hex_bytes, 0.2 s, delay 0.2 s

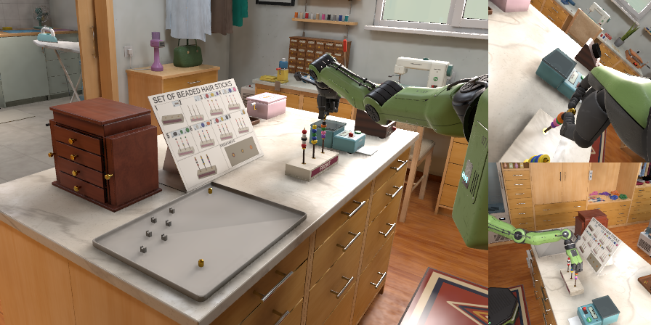R 291 388 1444, 2 100 4, 48 -5 87, 2, tips 18 34 106, 19 57 108, 7 45 64, -11 42 57. Base. Camera 551, 1 36 93, 100 -4 0

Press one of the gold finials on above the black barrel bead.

800800800800800800FF6800800800800800800800800800800800800800800800
